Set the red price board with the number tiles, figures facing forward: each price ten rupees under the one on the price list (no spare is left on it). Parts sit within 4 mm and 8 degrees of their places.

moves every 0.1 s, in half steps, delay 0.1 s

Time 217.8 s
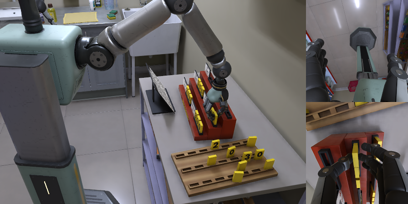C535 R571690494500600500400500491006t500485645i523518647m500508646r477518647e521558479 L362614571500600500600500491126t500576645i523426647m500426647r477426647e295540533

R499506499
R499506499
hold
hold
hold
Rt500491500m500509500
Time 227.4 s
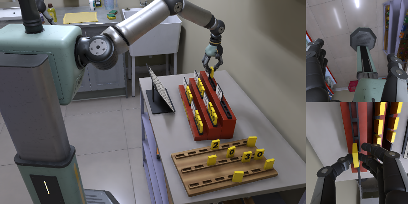C535 R580675577500600500400500492006t500485644i523518647m500508646r477518647e518573528 L362614571500600500600500491126t500576645i523426647m500426647r477426647e295540533

R496500502500500503500
R493502504499500507500
R493504504499498507500
R494506503500498506500
R497498497500500500500
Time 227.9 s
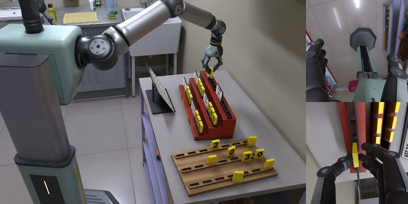C535 R579676578495600499401495491006t500485644i523518647m500508646r477518647e519576529 L362614571500600500600500491126t500576645i523426647m500426647r477426647e295540533

R497494500
R497494500500500500500
hold
hold
hold
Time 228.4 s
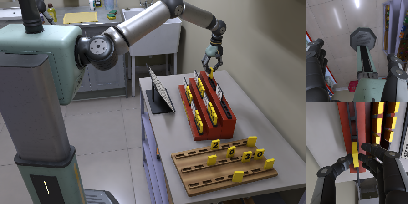C535 R580676578495600499401495491006t500485644i523518647m500508646r477518647e519577529 L362614571500600500600500491126t500576645i523426647m500426647r477426647e295540533

R497496500
R496494502
R496492502
R496492499
R496494499
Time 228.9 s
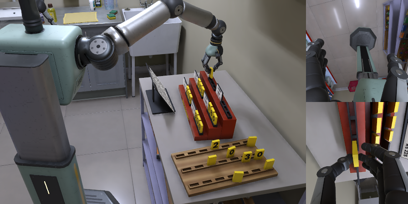C535 R579676578495600499401495491006t500485644i523518647m500508646r477518647e518576529 L362614571500600500600500491126t500576645i523426647m500426647r477426647e295540533

hold
hold
hold
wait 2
R497498497511500502500
R498498496520500505500
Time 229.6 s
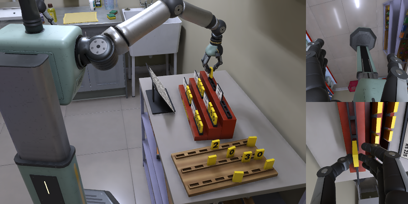C535 R579675579495600500401495491006t500485644i523518647m500508646r477518647e520575527 L362614571500600500600500491126t500576645i523426647m500426647r477426647e295540533

R498500496523498505500
R498500496521498503500
R496498499514500502500
hold
hold
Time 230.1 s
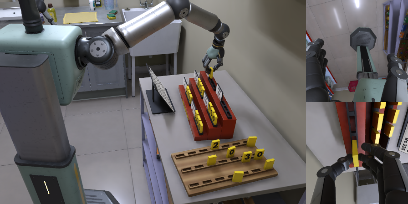C535 R579676578491598517401493490006t500485644i523518647m500508646r477518647e524574517 L362614571500600501600500491126t500576645i523426647m500426647r477426647e295540533

hold
hold
hold
hold
R497500500506500500500
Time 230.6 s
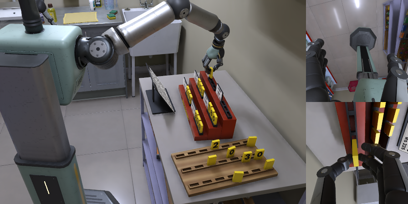C535 R579676578491598517401493490006t500485644i523518647m500508646r477518647e524574517 L362614571500600500600500491126t500576645i523426647m500426647r477426647e295540533

R496502499517500502500
R496504499520500502500
R497504500t500501501m500500501
R497504500t500502502m500500502
R496506502m500500502
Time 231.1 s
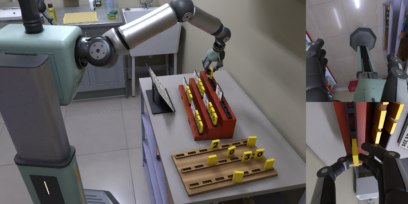C535 R579677578491596527401493489008t500484645i523518647m500510647r477518647e527574511 L362614571500600501600500491126t500576645i523426647m500426647r477426647e295540533

R496508499t500504501m500498501
R497508497t500504500m500496499
R498508496t500504498m500494496
R498496496
R498494496
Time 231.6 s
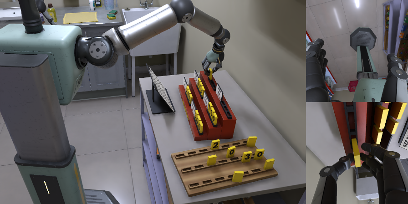C535 R579678579490596527401493489006t500486646i523518647m500510647r477518647e527575511 L362614571500600501600500491126t500576645i523426647m500426647r477426647e295540533

Rt500499498m500496498
Rt500498497m500495498
Rm500493498
Rm500493498
Rt500503499m500493498
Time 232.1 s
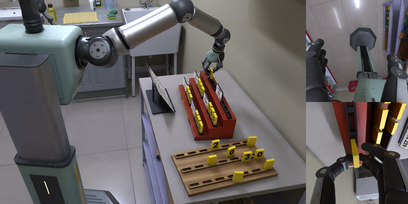C535 R579678579491596527401493489007t500482644i523518647m500507646r477518647e527575511 L362614571500600500600500491126t500576645i523426647m500426647r477426647e295540533

R498490496t500506500
R498480496
R497480497
hold
Rt500503500m500502500
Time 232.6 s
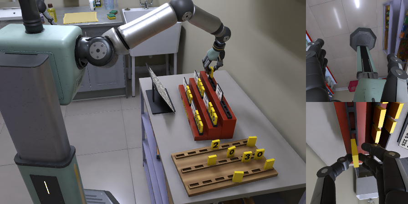C535 R579676578491596527401493489006t500484645i523518647m500507647r477518647e527574510 L362614571500600500600500491126t500576645i523426647m500426647r477426647e295540533

Rt500505500m500502499
Rt500506499
Rt500506499m500499498
Rt500505498m500495497
R496494499t500503499m500491497
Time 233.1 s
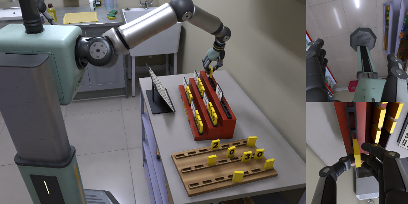C535 R579676578491596527401493489007t500487645i523518647m500512647r477518647e527574510 L362614571500600500600500491126t500576645i523426647m500426647r477426647e295540533

hold
hold
Rt500498500m500496500
R497498497t500497499m500494500
Rt500497499m500492499
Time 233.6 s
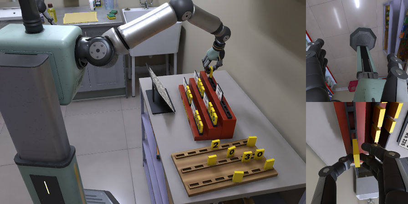C535 R579675579491596527401493489007t500484645i523518647m500510648r477518647e526574510 L362614571500600500600500491126t500576645i523426647m500426647r477426647e295540533

Rt500498498m500491498
Rt500501498m500492497
Rt500505498m500495496
hold
hold
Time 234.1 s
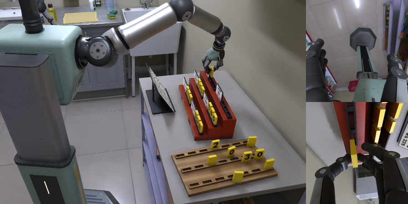C535 R579676579491596527401493489006t500482644i523518647m500506646r477518647e526574510 L362614571500600500600500491126t500576645i523426647m500426647r477426647e295540533

R497498500499498501500
R496500502490498505500
R496502504483498509500
R495506506485498508500
R496508502
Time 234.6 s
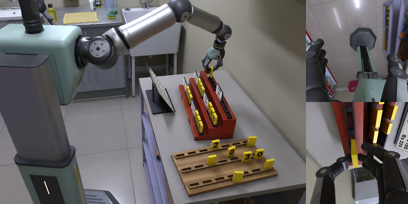C535 R579677580485597517402487489006t500483644i523518647m500507646r477518647e525578518 L362614571500600500600500491126t500576645i523426647m500426647r477426647e295540533

R497506497499500501500
R497494497
hold
hold
hold
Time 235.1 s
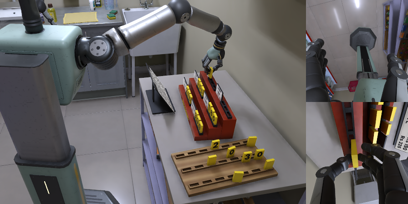C535 R578677579484597516402486489006t500483644i523518647m500507646r477518647e525578519 L362614571500600501600500491126t500576645i523426647m500426647r477426647e295540533

hold
hold
R497494500
R497492500
hold
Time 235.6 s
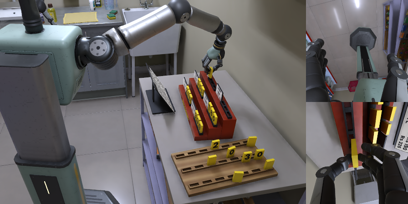C535 R579677580484597516402486489006t500483644i523518647m500507646r477518647e525578519 L362614571500600500600500491126t500576645i523426647m500426647r477426647e295540533

hold
hold
R498498493506500497500
R498500490511500494500
R498500487512500492500
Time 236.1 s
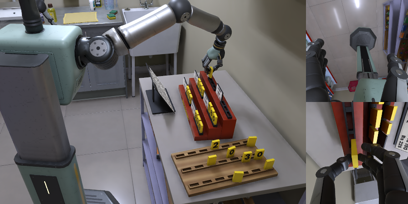C535 R579677579486597519401488488006t500483644i523518647m500507646r477518647e525577517 L362614572500600500600500491126t500576645i523426647m500426647r477426647e295540533

R498500487512500492500
R498500490
hold
hold
hold
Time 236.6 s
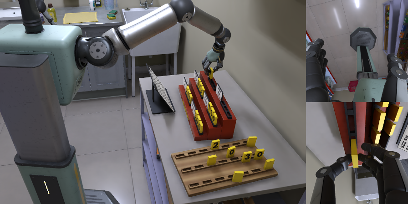C535 R579678578490596526401493488006t500483644i523518647m500507646r477518647e527575511 L362614571500600500600500491126t500576645i523426647m500426647r477426647e295540533

hold
hold
R498494496
R498496496
R498496496
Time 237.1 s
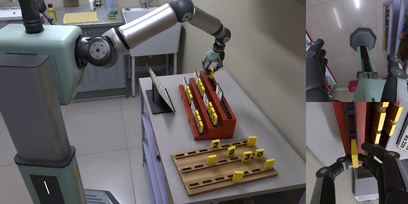C535 R579677578490596526401493488006t500483644i523518647m500507646r477518647e527575511 L362614571500600501600500491126t500576645i523426647m500426647r477426647e295540533

hold
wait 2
R497500497
R496504496500502500500
R496506496
R497506497
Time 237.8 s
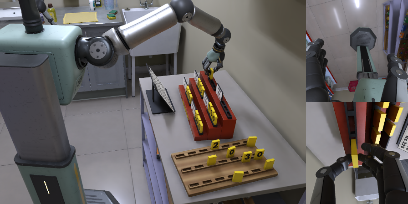C535 R579678577490596526401492489006t500483644i523518647m500507646r477518647e527575510 L362614571500600500600500491126t500576645i523426647m500426647r477426647e295540533

R497506497
R499506499
R497506497
R497506497
R497504497
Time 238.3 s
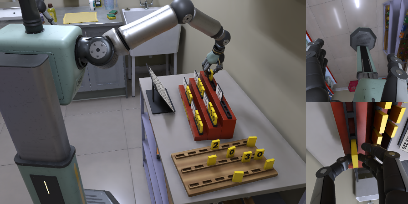C535 R579681577490596526401492489006t500483644i523518647m500507646r477518647e527576511 L362614571500600500600500491126t500576645i523426647m500426647r477426647e295540533

R499504499
R499504499
hold
R497498497
hold
